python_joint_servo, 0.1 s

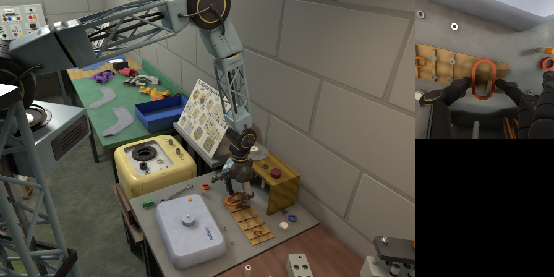R joints 50 69 -1 96 -4 14 -95, 466 -552 56, 0 0 -100, 68 74 0, 51, tips 0 -41 176, 30 120 161, 0 33 178, -30 119 162. Torso joints 819. Camera -456 -643 878, 83 19 -52, 23 -97 0
arm.servo_j([0.880, 1.198, -0.013, 1.671, -0.065, 0.239, -1.651])
arm.gripper.move(0.051)
arm.move_thumb(0.000, -0.041, 0.176)
arm.move_index(0.030, 0.120, 0.161)
arm.move_middle(0.000, 0.033, 0.178)
arm.move_ring(-0.030, 0.119, 0.162)
torso.move(0.819)

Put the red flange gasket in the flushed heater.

arm.servo_j([0.814, 1.132, -0.020, 1.747, -0.050, 0.232, -1.598])
arm.gripper.move(0.049)
arm.move_thumb(0.000, -0.040, 0.175)
arm.move_index(0.030, 0.121, 0.160)
arm.move_middle(0.000, 0.032, 0.178)
arm.move_ring(-0.030, 0.122, 0.160)
